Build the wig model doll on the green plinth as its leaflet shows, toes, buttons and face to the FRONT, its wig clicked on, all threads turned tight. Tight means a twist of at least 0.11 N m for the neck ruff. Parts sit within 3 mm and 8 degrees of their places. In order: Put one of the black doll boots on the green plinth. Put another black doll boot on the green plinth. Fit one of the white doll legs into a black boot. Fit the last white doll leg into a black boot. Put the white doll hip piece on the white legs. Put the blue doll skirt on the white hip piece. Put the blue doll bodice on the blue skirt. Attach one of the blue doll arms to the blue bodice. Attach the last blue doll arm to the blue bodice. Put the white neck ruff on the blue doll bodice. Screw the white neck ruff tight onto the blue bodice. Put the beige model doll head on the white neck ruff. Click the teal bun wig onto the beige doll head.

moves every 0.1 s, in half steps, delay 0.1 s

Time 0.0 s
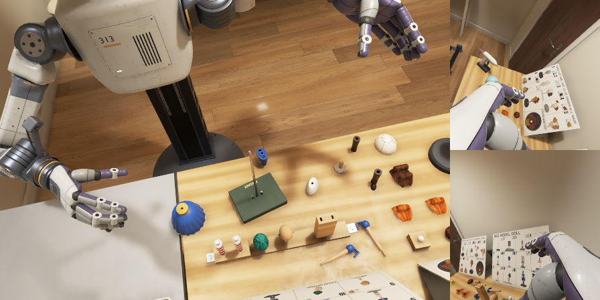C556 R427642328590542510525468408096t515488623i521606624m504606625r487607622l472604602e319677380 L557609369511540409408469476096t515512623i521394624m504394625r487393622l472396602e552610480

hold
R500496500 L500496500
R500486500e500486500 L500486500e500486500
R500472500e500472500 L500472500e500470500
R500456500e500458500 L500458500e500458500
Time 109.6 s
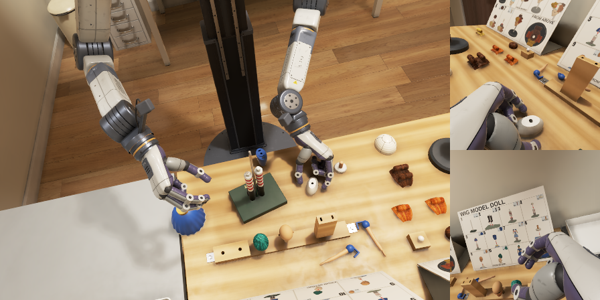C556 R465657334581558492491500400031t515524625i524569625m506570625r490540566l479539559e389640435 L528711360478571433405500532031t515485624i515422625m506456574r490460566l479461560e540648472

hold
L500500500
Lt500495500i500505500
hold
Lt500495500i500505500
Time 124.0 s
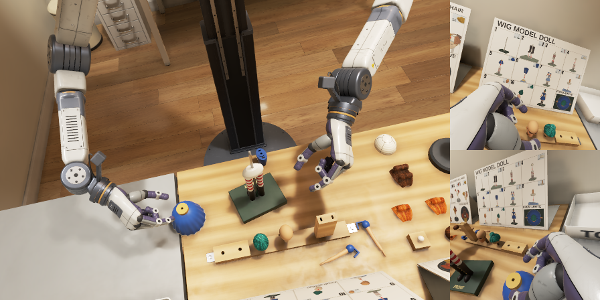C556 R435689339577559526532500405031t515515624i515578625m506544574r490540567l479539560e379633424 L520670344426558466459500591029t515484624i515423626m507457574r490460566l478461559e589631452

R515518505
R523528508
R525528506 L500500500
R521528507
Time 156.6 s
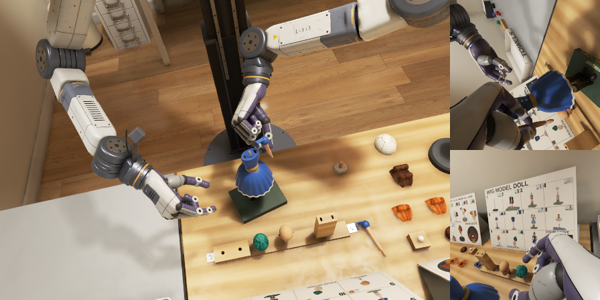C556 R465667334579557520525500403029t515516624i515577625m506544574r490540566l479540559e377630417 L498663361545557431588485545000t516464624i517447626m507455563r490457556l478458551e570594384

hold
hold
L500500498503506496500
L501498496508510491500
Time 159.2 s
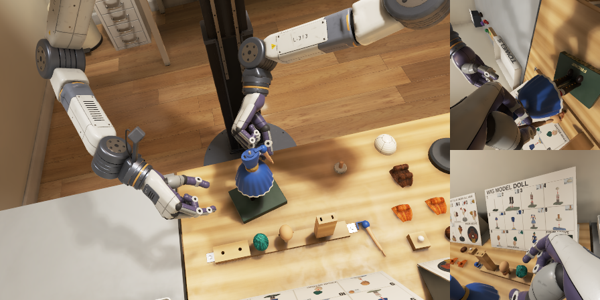C556 R465667334579557520525500403029t515516624i515577625m506544574r490540566l479540559e377630417 L498669360545557432589476538000t516464624i517447626m507455563r490457556l478458551e568594383

hold
Lt501494498i501506498
Lt501500500i501500500
Lt500502500i500498500
Lt500504500i499496500
Lt500508500i498490499m500501503r500501502l500501501
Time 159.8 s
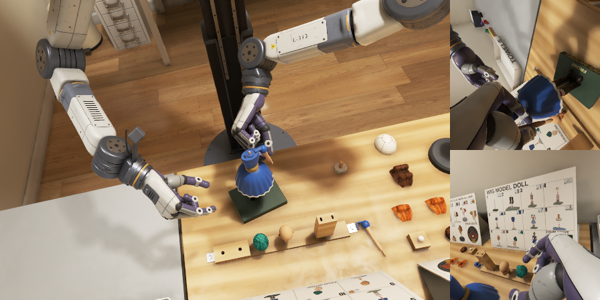C556 R465667334579557520525500403029t515516624i515577625m506544574r490540566l479540559e377630417 L498669360545557432589476538001t516466624i517445626m507455563r490457556l478458551e568594383

Lt499506500m500500504r500502506l501502505
L500500500t499502500i499494500m500503506r500502506l500501504
Lm500501506r500502504l501502504
L495496505m500499504r500500505l501501504
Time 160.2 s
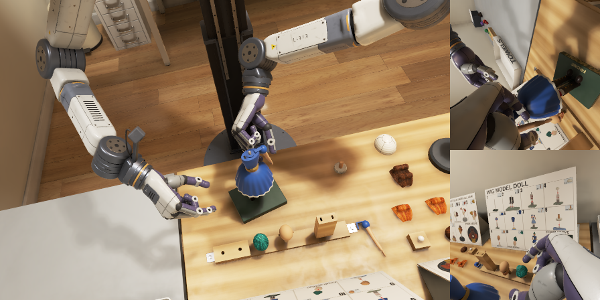C556 R465667334579557520525500403029t515516624i515577625m506544574r490540566l479540559e377630417 L498669360545557432589476538010t515471624i516437625m507457568r490460561l478460555e568594383

L490488515i499498500m500499504r500500505l501501504
L482478525r500500503
L478472533i499500500
L479474531i500501500m499500502e491518505
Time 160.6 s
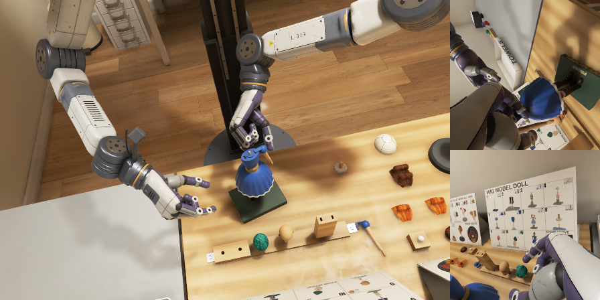C556 R465667334579557520525500403029t515516624i515577625m506544574r490540566l479540559e377630417 L496666364545557432589476538010t515471624i515435625m507457573r490460566l479461559e566595383

L484480526e496524510
L492488515e500522510
hold
L500498500
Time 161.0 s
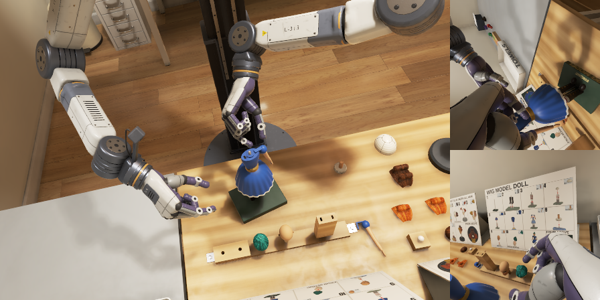C556 R465667334579557520525500403029t515516624i515577625m506544574r490540566l479540559e377630417 L493663368545557432589476538010t515471624i515435625m506457574r490460566l479461559e566598384

hold
hold
L524508500504500503500t500503500i500497500
L551516498507500507500
L584526495512500512500t500503500e596472536
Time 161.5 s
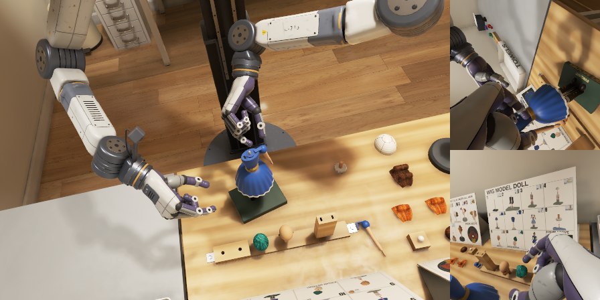C556 R465667334579557520525500403029t515516624i515577625m506544574r490540566l479540559e377630417 L496663368545559432589476538012t515472624i515434625m506457574r490460566l479461559e571597386

L602532496514500514500e620474560
L614536496516500517500e633474582
L616538496518500517500e620464584
L615538490518500517500e601448575
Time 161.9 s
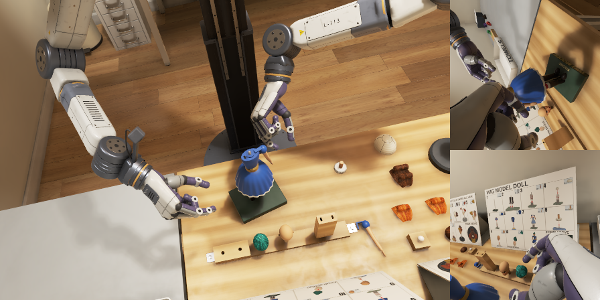C556 R465667334579557520525500403029t515516624i515577625m506544574r490540566l479540559e377630417 L515670367539569438591481536015t515474624i515433625m506456574r490460566l479461559e594592399

L610538481518500517500e582448570
L605542466519500517500
L597542449519500517500
L586542429519500517500
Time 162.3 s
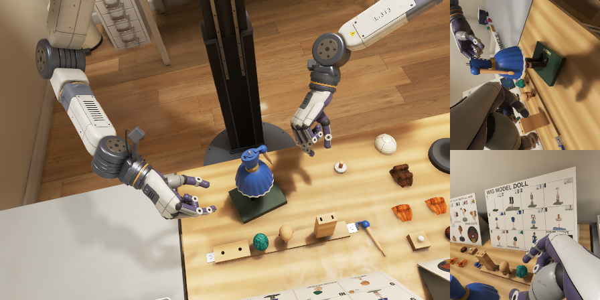C556 R465667334579557520525500403029t515516624i515577625m506544574r490540566l479540559e377630417 L535678364530579447593487534015t515474624i515433625m506456574r490460566l479461559e607583411

L571542414519500517500
L559540400519500517500
L549538395518500517500
L545538394518500515500
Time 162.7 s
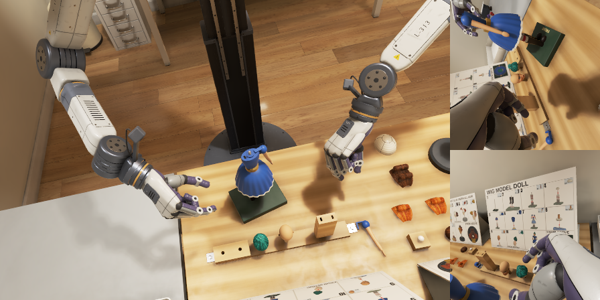C556 R465667334579557520525500403029t515516624i515577625m506544574r490540566l479540559e377630417 L549686347521588458594494533015t515474624i515433625m506456574r490460566l479461559e605582408

L545540396518500515500
L542544405516500515500
L537552419512498512500
L523552447507498507500
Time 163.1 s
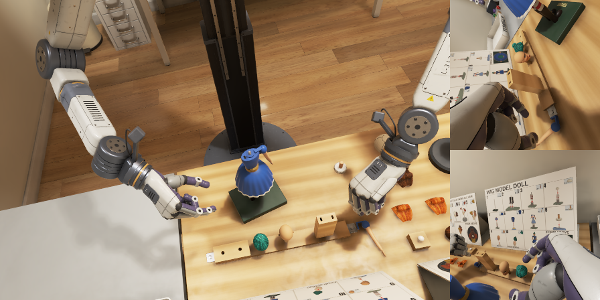C556 R465667334579557520525500403029t515516624i515577625m506544574r490540566l479540559e377630417 L557695329512594468594500533015t515474624i515433625m506456574r490460566l479461559e594588397

L513546472
L506530491500500500500
hold
hold
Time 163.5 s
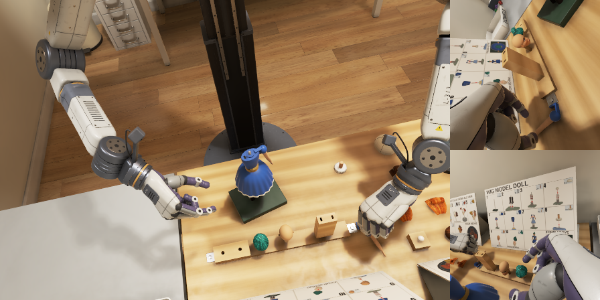C556 R465667334579557520525500403029t515516624i515577625m506544574r490540566l479540559e377630417 L559703323509595470594501534015t515474624i515433625m506456574r490460566l479461559e588595395

hold
hold
hold
L501514496
L501526494
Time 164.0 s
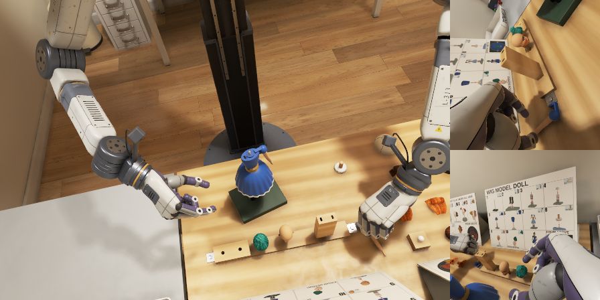C556 R465667334579557520525500403029t515516624i515577625m506544574r490540566l479540559e377630417 L559703323510595470594501534015t515474624i515433625m506456574r490460566l479461559e588596395

L499536494
L501532494
L501530496
L500522498
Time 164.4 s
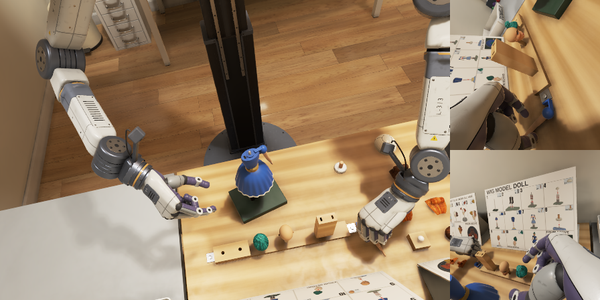C556 R465667334579557520525500403029t515516624i515577625m506544574r490540566l479540559e377630417 L559709322510595470594501534015t515474624i515433625m506456574r490460566l479461559e582602395

L500514500
hold
hold
hold
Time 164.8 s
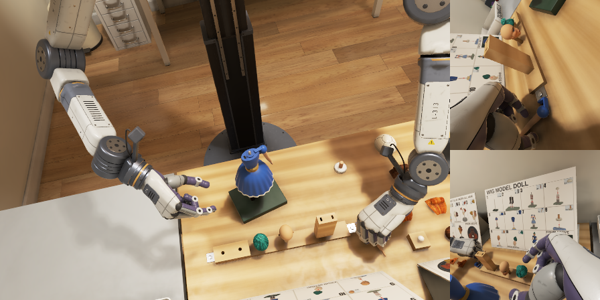C556 R465667334579557520525500403029t515516624i515577625m506544574r490540566l479540559e377630417 L559711322510595470594501534015t515474624i515433625m506456574r490460566l479461559e581604395

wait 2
L500502500
L500506498
L500508500500502502500
L500506500
L500500500500500500500
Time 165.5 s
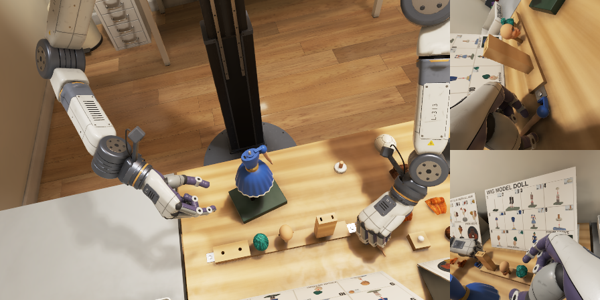C556 R465667334579557520525500403029t515516624i515577625m506544574r490540566l479540559e377630417 L559712322509595470594502533015t515474624i515433625m506456574r490460566l479461559e580606395

L500500500
hold
hold
hold
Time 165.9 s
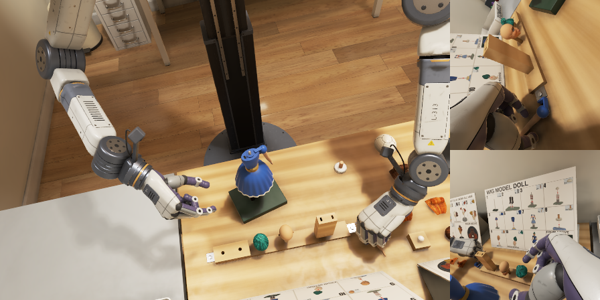C556 R465667334579557520525500403029t515516624i515577625m506544574r490540566l479540559e377630417 L559712322509595470594501533015t515474624i515433625m506456574r490460566l479461559e580605395

hold
Lt500495500i500505500
hold
Lt500495500i500505500
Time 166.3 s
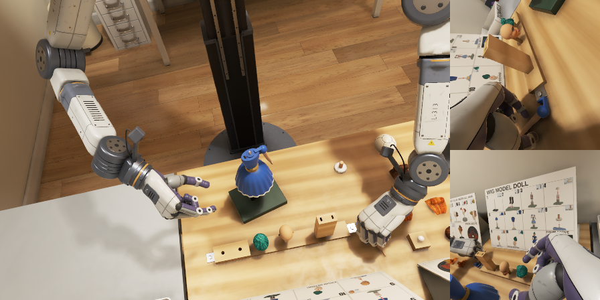C556 R465667334579557520525500403029t515516624i515577625m506544574r490540566l479540559e377630417 L559712322509595470594501533010t515471624i515436626m506456574r490460566l479461559e580605395

Lt500496500i500505500
Lt500496500i500505500
Lt500496500i500506500
Lt500496500i501506500
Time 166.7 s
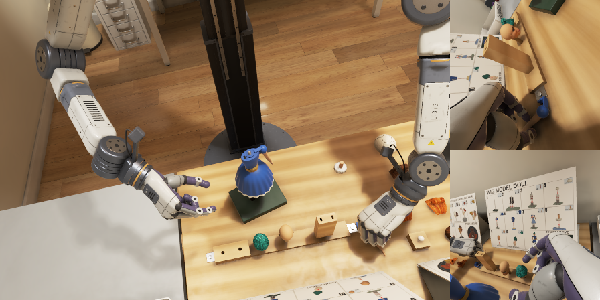C556 R465667334579557520525500403029t515516624i515577625m506544574r490540566l479540559e377630417 L559711322509595470594501533002t515466624i516442626m506456574r490460566l479461559e580605395

Lt500496500i501506500
Lt500499500i501506499
Lt501496498i501507497m500500499
Lt501491497i502510496m501500497r500500497l500499498
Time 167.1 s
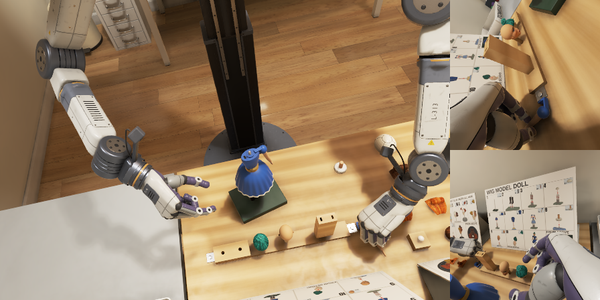C556 R465667334579557520525500403029t515516624i515577625m506544574r490540566l479540559e377630417 L559711322509595470594501533000t515466625i516445626m506456574r490460566l479461559e580605395

Lt502487496i502510496l501500497
L500494500t501488496m500500497r500500497l501499497
L500482500t501488496i501511496m500500497r500500497l501499498
L500470500m500500497r500500497l500500498
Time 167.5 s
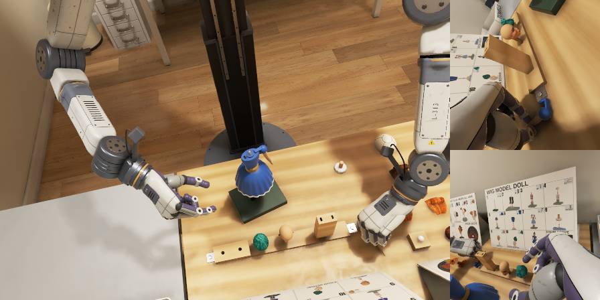C556 R465667334579557520525500403029t515516624i515577625m506544574r490540566l479540559e377630417 L559710322509595470594501533000t515464624i516446626m506456570r490460562l479460556e581604395

L500468500i502511496m500500497r500500497l500500498
L500474500
Lm500500497r500499497l500499498
L500494500
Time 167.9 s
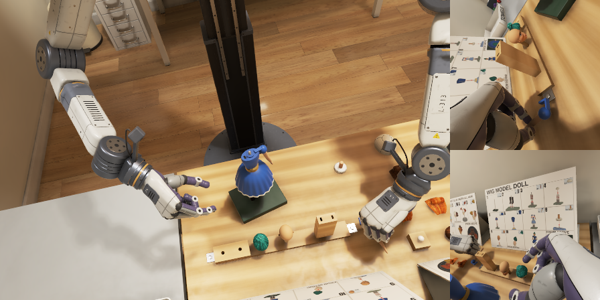C556 R465667334579557520525500403029t515516624i515577625m506544574r490540566l479540559e377630417 L559705322509595470594501533000t515464624i517446626m506456567r490460559l479460553e585599395

Lm500500497l500499498
hold
Rt500505500i500495500 L500500502500500502500m500499498r500499499l500499499
L489488506503490509500
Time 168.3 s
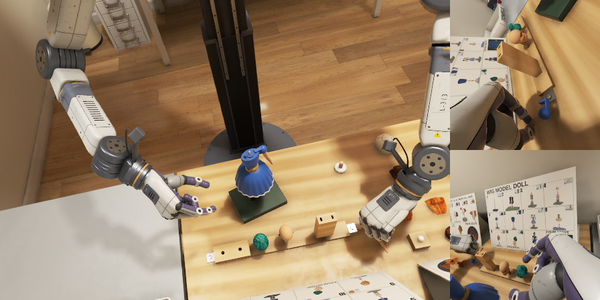C556 R465667334579557520525500403027t516517624i515576626m506544574r490540566l479540559e377630417 L559705322509595470594501533000t515464624i517446626m506456564r490459557l478459551e585599395

Rt500502500i500498500 L477472515504478515500
Rt500506499i500494499m500500499r500500499l500500499 L466458521507470521500t502489497r500499499
Rt500501500i500498500m499500500r499500500l500499500 L465454527506468525500
Rt500505499i500494499m500500499r500500499 L464454525506466525500
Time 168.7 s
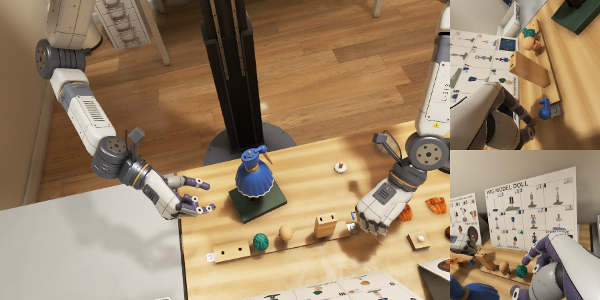C556 R465667334579557520525500403019t516523624i516570625m506544574r490540566l479539559e377630417 L554699325502597474587511549000t515464624i517446626m506455563r490458556l478458551e593594399

Rt499499500i499502500m500500501r500500501l500500501 L465454527506466525500
L463454527506466525500
L463456527508466526500
L463458527508466526500
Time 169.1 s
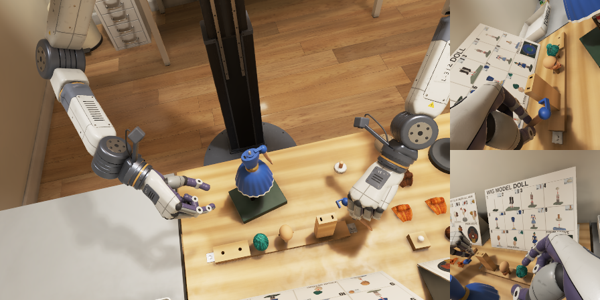C556 R465667334579557520525500403020t515522624i515571625m506543574r490540566l478539560e377630417 L546690330491597478570522568000t515464624i517446626m506455563r490458556l478458551e601594407

L463456527506468525500
L463456527504468525500
L462456524504466525500
L462456524504466525500
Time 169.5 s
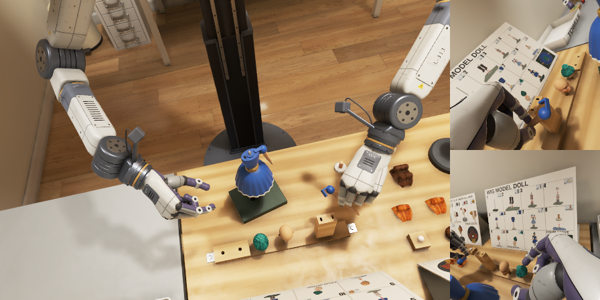C556 R465667334579557520525500403020t515522624i515571625m506544574r490540566l478539560e377630417 L538681336480596478549529582000t515464624i517446626m506455563r490458556l478458551e605600419

L462454520502466525500
R499492504504506490500 L461454518498466524500
R501482508509514481500 L459454518496466524500
R502476514513522472500 L455454515492466523500
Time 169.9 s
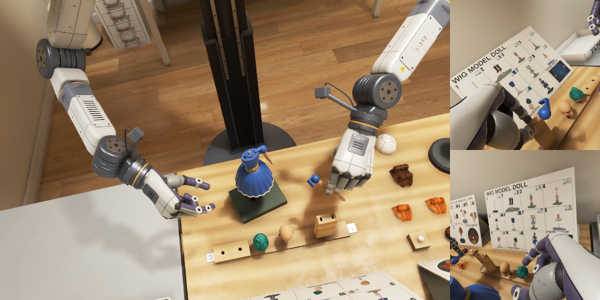C556 R465666335583553518521501402020t515522624i515571625m506544574r490540566l478539560e377630419 L531673339471592473525535591000t515464624i517446626m506455563r490458556l478458551e604611432

R504472515513524470500 L456454511490464523500
R504474515513524468500 L454456509488464522500e449574551
R504472513513522468500 L455456505487466520500e440572543
R504474515513522468500 L451456502483466519500e429574541
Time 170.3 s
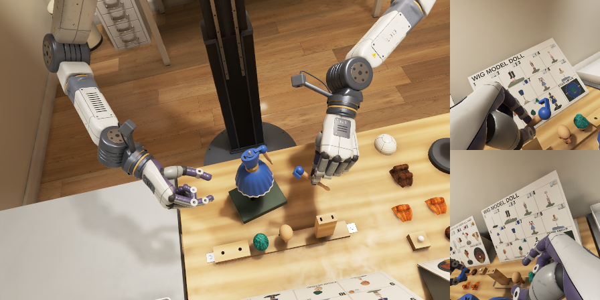C556 R466660337594533508506507400020t515522624i515571625m506544574r490540566l478539560e378633428 L522663340466585459498543590000t515464624i517446626m506455563r490458556l478458551e596625442

R504474515513522470500 L451458500481466517500
R504474515513524468500 L451458500481464517500
R504474515513524468500 L452458498481466517500
R506474515513522468500 L452458498479466517500
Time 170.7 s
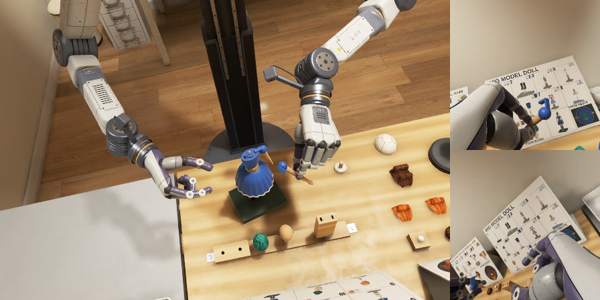C556 R467654339599513495494516401020t515522624i515571625m506544574r490540566l478539560e381636437 L513655340467575442472551581000t515464624i517446626m506455563r490458556l478458551e578638449

R506474515513522470500 L450458498479466517500e387552524
R506472515513522470500 L450460498481466517500
R505474517513524470500 L450458496481466517500
R506472515513524468500 L450458498481466515500e400522494
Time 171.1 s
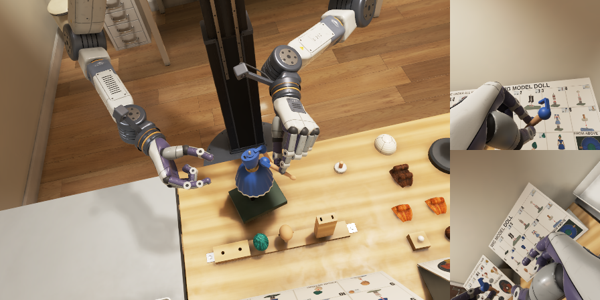C556 R468648342598494481483527405020t515522624i515571625m506544574r490540566l478539560e384637445 L504646338474563427449556566000t515464624i517446626m506455563r490458556l478458551e557647453

R508472515513524468500 L452458498479466515500e414512478
R510470514513522468500 L456462497482470513500e427506476
R514472512513522470500 L464470496486476512500t502488496m500500499r499499500
R526466504511520471500e498500486 L478482498491484507500
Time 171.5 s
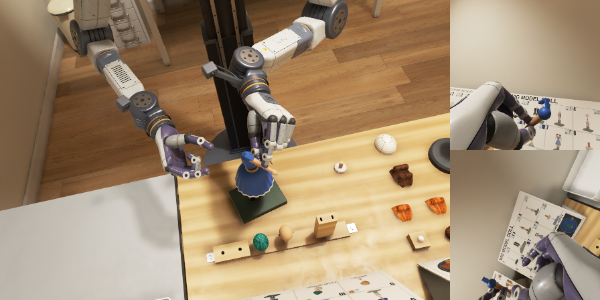C556 R469642344591476465476540411020t515522624i515571625m506544574r490540566l478539560e386638450 L496639338485552416433557547000t515464624i517446626m506455563r490458556l478458551e541649449

R541464495510518475500e498504461 L490492500
R547470487506512485500e504508448
R543480483
R526492488
